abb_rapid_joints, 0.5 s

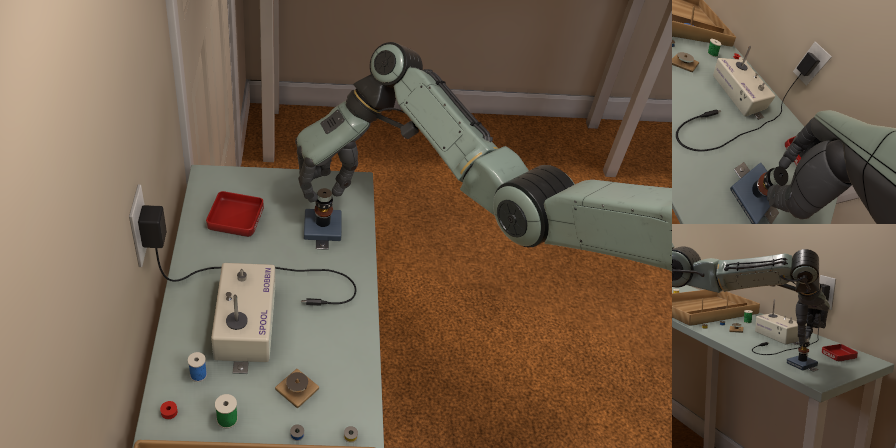R joints 28 50 53 36 -92 -71, 746 -215 94, 0 0 -100, 67 74 0, 15, tips 20 32 149, 21 79 150, 8 53 79, -14 51 70. Torso joints 597. Camera 303 714 1051, 29 -64 -71, -89 -45 5
MoveAbsJ [28.1,50.2,53.3,35.8,-92.4,-70.5], vmax, fine, tool0;
g_MoveTo 14.9;
Set_thumb [19.9,32.3,148.7];
Set_index [20.7,79.5,150.0];
Set_middle [8.3,53.3,79.0];
Set_ring [-13.5,50.7,70.4];
Set_torso [597.1];

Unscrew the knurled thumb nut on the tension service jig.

MoveAbsJ [24.9,37.8,77.1,20.5,-83.8,-31.9], vmax, fine, tool0;
g_MoveTo 15.1;
Set_thumb [20.1,32.3,148.7];
Set_index [20.2,80.4,150.0];
Set_middle [8.4,50.8,86.7];
Set_ring [-13.5,48.1,79.2];
